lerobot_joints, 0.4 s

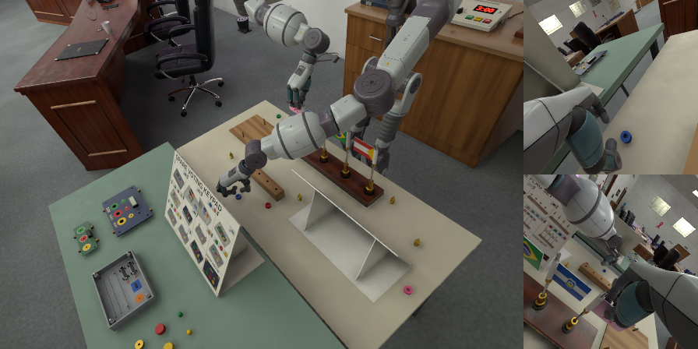R joints 89 41 -106 136 29 -87 95, 483 -42 256, 7 -6 -100, 99 12 6, 0, tips 21 49 153, 33 67 154, 9 65 155. L joints 73 14 -88 44 71 -33 7, 895 22 51, 1 -1 -100, -88 48 -1, 20, tips 24 -30 133, 25 -87 135, 9 -54 93. Torso joints 565. Base. Camera 1160 815 1017, -31 -61 -73, -80 58 -14
{"right_j1.pos": 89.1, "right_j2.pos": 40.5, "right_j3.pos": -106.3, "right_j4.pos": 136.3, "right_j5.pos": 29.2, "right_j6.pos": -86.7, "right_j7.pos": 95.5, "right_grip.pos": 0, "right_thumb_x.pos": 21.0, "right_thumb_y.pos": 48.8, "right_thumb_z.pos": 153.0, "right_index_x.pos": 33.2, "right_index_y.pos": 67.5, "right_index_z.pos": 154.0, "right_middle_x.pos": 9.3, "right_middle_y.pos": 65.0, "right_middle_z.pos": 154.7, "left_j1.pos": 72.9, "left_j2.pos": 13.8, "left_j3.pos": -88.4, "left_j4.pos": 44.4, "left_j5.pos": 71.3, "left_j6.pos": -32.7, "left_j7.pos": 7.2, "left_grip.pos": 17, "left_thumb_x.pos": 23.9, "left_thumb_y.pos": -29.5, "left_thumb_z.pos": 132.7, "left_index_x.pos": 25.4, "left_index_y.pos": -86.8, "left_index_z.pos": 135.0, "left_middle_x.pos": 8.8, "left_middle_y.pos": -54.1, "left_middle_z.pos": 93.2, "t1.pos": 565.5, "forward.pos": 0.0, "left.pos": 0.0, "turn_left.pos": 0.0}

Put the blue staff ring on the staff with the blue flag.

{"right_j1.pos": 89.1, "right_j2.pos": 40.6, "right_j3.pos": -106.2, "right_j4.pos": 136.3, "right_j5.pos": 29.2, "right_j6.pos": -86.7, "right_j7.pos": 95.4, "right_grip.pos": 0, "right_thumb_x.pos": 20.3, "right_thumb_y.pos": 58.8, "right_thumb_z.pos": 149.9, "right_index_x.pos": 32.6, "right_index_y.pos": 63.7, "right_index_z.pos": 152.9, "right_middle_x.pos": 8.2, "right_middle_y.pos": 58.9, "right_middle_z.pos": 151.6, "left_j1.pos": 70.5, "left_j2.pos": 11.0, "left_j3.pos": -87.4, "left_j4.pos": 39.8, "left_j5.pos": 71.8, "left_j6.pos": -30.5, "left_j7.pos": 4.5, "left_grip.pos": 17, "left_thumb_x.pos": 23.6, "left_thumb_y.pos": -28.8, "left_thumb_z.pos": 133.0, "left_index_x.pos": 25.1, "left_index_y.pos": -86.1, "left_index_z.pos": 135.0, "left_middle_x.pos": 8.8, "left_middle_y.pos": -54.1, "left_middle_z.pos": 93.3, "t1.pos": 565.4, "forward.pos": 0.1, "left.pos": 0.1, "turn_left.pos": 0.0}
